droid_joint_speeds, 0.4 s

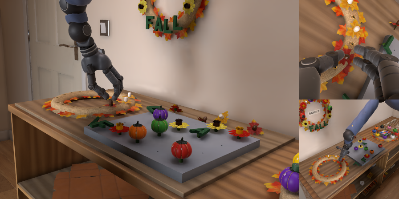R joints 106 2 -126 100 -60 -16 -107, 808 89 95, 45 -7 -89, 33 -91 24, 20, tips 0 -22 177, 15 20 178, -15 20 178. Torso joints 748. Camera 22 -818 372, 72 65 -24, 67 -74 3

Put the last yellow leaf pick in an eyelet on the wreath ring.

[0.06, 0.36, 0.04, 0.03, 0.08, 0.09, 0.19, 0.88, 0.000, 0.000, 0.000, 0.000, 0.000, 0.000, 0.000, 0.000, 0.000, -0.001]
